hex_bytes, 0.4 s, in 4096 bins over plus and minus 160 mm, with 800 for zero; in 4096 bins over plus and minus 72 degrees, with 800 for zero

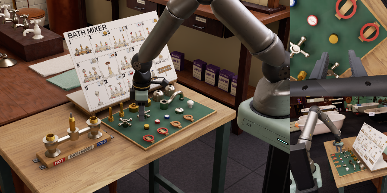R -23 781 1329, -2 100 0, 0 0 -100, 37. Base. Camera 1680, -1 47 89, 100 1 0

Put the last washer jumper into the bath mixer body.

8CC7A29157FF814808AA7800800800
